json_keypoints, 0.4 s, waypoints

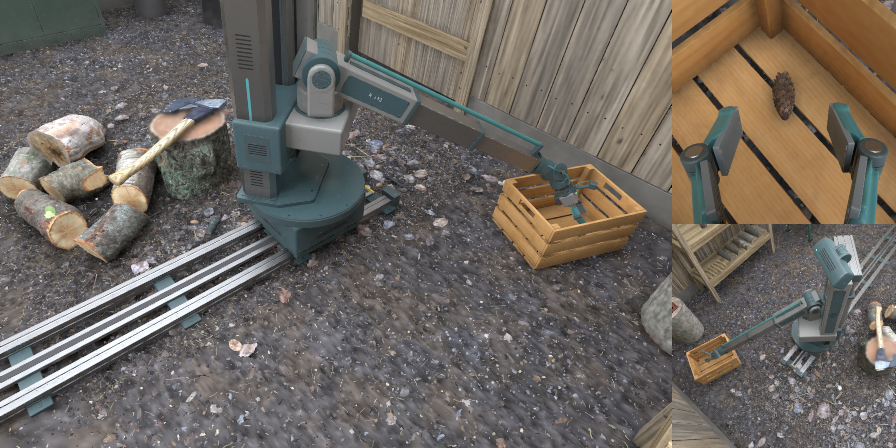R 1039 200 121, 70 -12 -70, -17 -99 0, 66. Base. Camera 348 -1283 1263, -13 72 -68, 98 21 4
{"arm": {"points": [955.0, 214.5, 205.2, 1046.3, 242.1, 120.5, 1031.4, 157.1, 120.7]}, "base": [0.0, 0.0, 0.000]}

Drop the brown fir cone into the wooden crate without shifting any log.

{"arm": {"points": [909.4, 222.6, 306.5, 1001.3, 253.6, 221.9, 985.2, 161.7, 222.1]}}
